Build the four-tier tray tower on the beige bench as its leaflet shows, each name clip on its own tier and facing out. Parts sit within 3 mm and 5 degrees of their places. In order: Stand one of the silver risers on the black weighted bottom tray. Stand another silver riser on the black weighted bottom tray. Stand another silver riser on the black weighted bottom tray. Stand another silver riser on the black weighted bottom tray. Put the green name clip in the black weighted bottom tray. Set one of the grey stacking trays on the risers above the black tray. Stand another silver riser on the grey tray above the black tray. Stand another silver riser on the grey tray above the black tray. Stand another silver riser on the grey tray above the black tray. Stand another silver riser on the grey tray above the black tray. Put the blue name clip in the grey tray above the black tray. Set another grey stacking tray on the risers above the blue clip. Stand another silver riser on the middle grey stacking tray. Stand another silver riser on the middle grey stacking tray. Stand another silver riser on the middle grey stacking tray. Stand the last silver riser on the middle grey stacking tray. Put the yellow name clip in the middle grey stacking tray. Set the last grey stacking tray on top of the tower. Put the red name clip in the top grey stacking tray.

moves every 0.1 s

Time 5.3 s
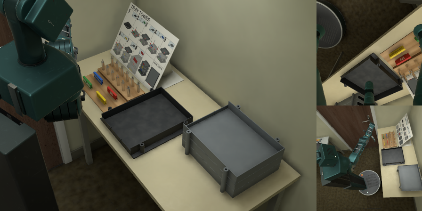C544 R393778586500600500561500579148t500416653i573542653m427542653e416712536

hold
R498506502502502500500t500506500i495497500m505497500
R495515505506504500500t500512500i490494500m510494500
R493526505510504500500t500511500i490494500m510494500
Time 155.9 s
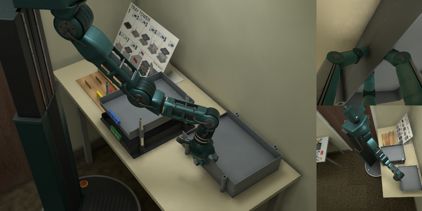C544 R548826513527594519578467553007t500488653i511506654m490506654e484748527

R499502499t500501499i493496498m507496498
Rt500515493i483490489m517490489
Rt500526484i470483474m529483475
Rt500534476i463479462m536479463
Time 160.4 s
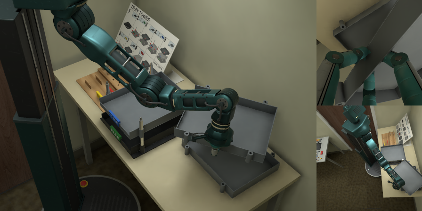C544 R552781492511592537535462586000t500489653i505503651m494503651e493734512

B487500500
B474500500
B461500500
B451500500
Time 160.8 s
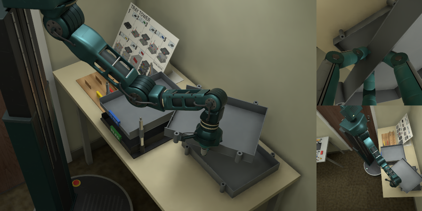C544 R540781493510592537535462586000t500489653i506503651m494503651e483734514

B444500500
B440500500
B440500500
B442500500
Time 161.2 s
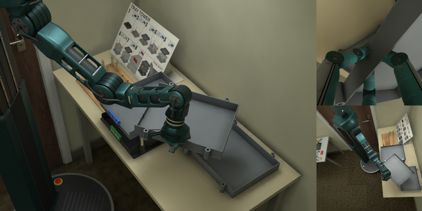C544 R513780496511592537535462586000t500489653i505503651m494503651e457734516

B448500500
B458500500
B470500501
B483500501
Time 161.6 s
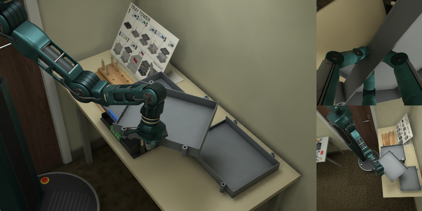C544 R495780498511592537534462586000t500489653i505503651m494503651e438735518

hold
hold
hold
hold
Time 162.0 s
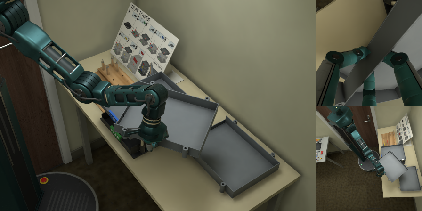C544 R497781498511592537535462586000t500489653i506503651m494503651e437735518

hold
R498495505501497499500
R502494510501493499500
R506494517500489498500
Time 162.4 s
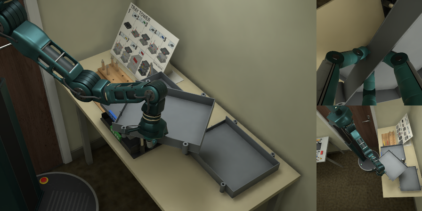C544 R497779501508593536528463588000t500489653i505503651m494503651e437735520

R508493521500486498500
R507493526500483498500
R506494529500482498500
R505496531501483498500
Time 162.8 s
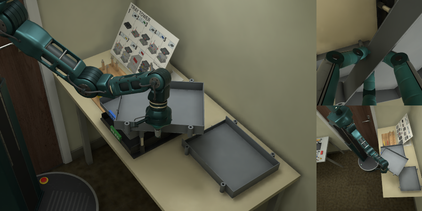C544 R500778513501594534504466594000t500489653i505503651m494503651e439736526

R506496532502483498500
R506497534502482499500
R505498535503482500500
R505498536503483500500
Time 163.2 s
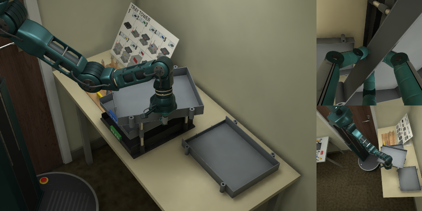C544 R502777528492594534478466591000t500489653i505503651m494503651e440737534

R505497537502483500500
R503498539502483500500
R503498539503483500500
R503498538503483501500
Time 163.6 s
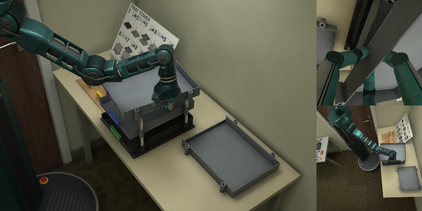C544 R504777545484594530455466583000t500489653i505503651m494503651e442736543

R502497536502485501500
R501497528502488500500
R500498519503492500500
R500498508
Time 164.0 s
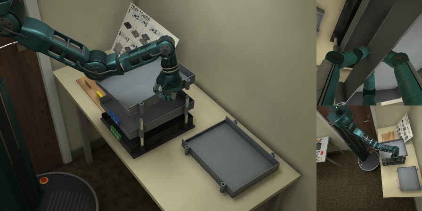C544 R504777556480594528442466574000t500489653i505503651m494503651e442735550

R500498502502499501500
R499498499502500502500
hold
hold
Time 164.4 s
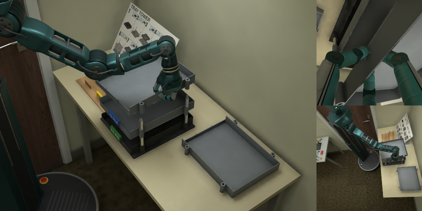C544 R504777556479594528442465574000t500489653i505503651m494503651e443735550

R499504498502503502500
R498510495503506502500
R498511495503505502500
R499509498502502501500
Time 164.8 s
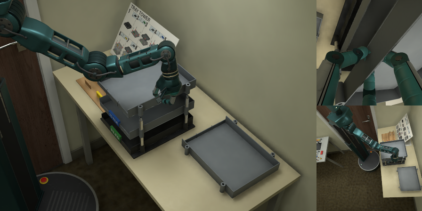C544 R504782555480593530447464577000t500489653i505503651m494503651e442736549

R499505500
R499503500
hold
hold
hold
